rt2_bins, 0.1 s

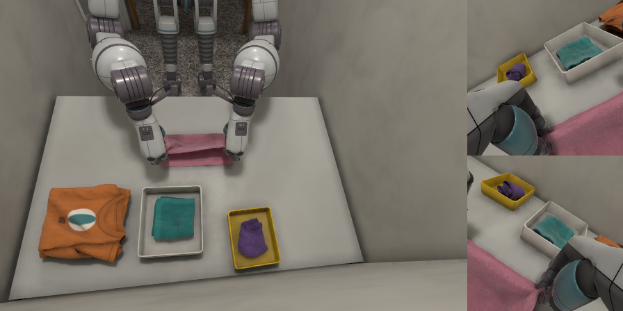R 670 -125 69, -16 8 -98, 99 2 -16, 0, tips 21 53 153, 29 69 155, 6 58 153. L 676 90 68, -15 -8 -99, -99 1 15, 0, tips 17 -46 154, 27 -63 155, 6 -64 156. Base. Camera 1035 -42 822, -40 18 -90, 14 98 13

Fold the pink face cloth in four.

0 129 128 126 128 129 129 254 128 128 128 128 128 128 128 128 128 129 128 126 128 128 128 255 128 128 128 128 128 128 128 128 128 128 128 128
